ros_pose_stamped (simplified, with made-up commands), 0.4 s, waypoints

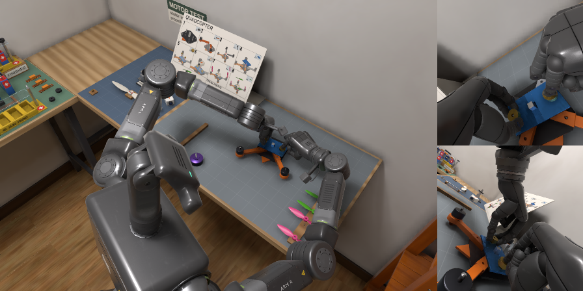R 608 128 46, 0 61 -79, -1 79 61, 0, tips 21 44 80, 17 51 125, 6 43 74, -10 40 66, -22 39 60. L 577 204 41, 0 0 -100, -91 -42 0, 10, tips 21 -33 124, 24 -60 125, 5 -57 124, -10 -40 61, -21 -39 55. Base. Camera -11 -362 935, 37 54 -76, 82 -57 0
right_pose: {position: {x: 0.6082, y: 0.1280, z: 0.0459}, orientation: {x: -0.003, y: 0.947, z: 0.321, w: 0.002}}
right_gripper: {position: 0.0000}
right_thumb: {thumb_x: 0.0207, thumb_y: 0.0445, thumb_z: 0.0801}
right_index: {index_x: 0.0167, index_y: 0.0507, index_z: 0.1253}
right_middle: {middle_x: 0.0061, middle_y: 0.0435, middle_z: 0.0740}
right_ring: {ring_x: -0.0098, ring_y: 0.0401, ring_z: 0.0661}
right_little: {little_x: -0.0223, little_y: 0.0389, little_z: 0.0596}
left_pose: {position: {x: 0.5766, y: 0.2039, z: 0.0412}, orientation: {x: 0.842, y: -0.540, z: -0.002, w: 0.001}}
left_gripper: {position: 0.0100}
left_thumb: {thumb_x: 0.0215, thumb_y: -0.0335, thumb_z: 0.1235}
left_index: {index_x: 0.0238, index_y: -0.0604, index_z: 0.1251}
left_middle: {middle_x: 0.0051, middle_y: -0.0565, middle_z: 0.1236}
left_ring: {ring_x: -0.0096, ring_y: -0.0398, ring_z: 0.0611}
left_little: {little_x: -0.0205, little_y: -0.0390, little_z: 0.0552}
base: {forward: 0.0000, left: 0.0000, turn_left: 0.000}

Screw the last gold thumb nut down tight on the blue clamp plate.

right_pose: {position: {x: 0.6076, y: 0.1307, z: 0.0306}, orientation: {x: -0.003, y: 0.950, z: 0.312, w: -0.001}}
right_thumb: {thumb_x: 0.0206, thumb_y: 0.0446, thumb_z: 0.0802}
right_index: {index_x: 0.0168, index_y: 0.0500, index_z: 0.1241}
right_middle: {middle_x: 0.0057, middle_y: 0.0439, middle_z: 0.0740}
right_ring: {ring_x: -0.0098, ring_y: 0.0400, ring_z: 0.0665}
right_little: {little_x: -0.0221, little_y: 0.0383, little_z: 0.0599}
left_pose: {position: {x: 0.5776, y: 0.2041, z: 0.0402}, orientation: {x: 0.609, y: -0.793, z: 0.004, w: -0.002}}
left_gripper: {position: 0.0000}
left_thumb: {thumb_x: 0.0191, thumb_y: -0.0376, thumb_z: 0.1225}
left_index: {index_x: 0.0234, index_y: -0.0590, index_z: 0.1242}
left_middle: {middle_x: 0.0061, middle_y: -0.0565, middle_z: 0.1236}
left_ring: {ring_x: -0.0097, ring_y: -0.0399, ring_z: 0.0589}
left_little: {little_x: -0.0206, little_y: -0.0390, little_z: 0.0538}
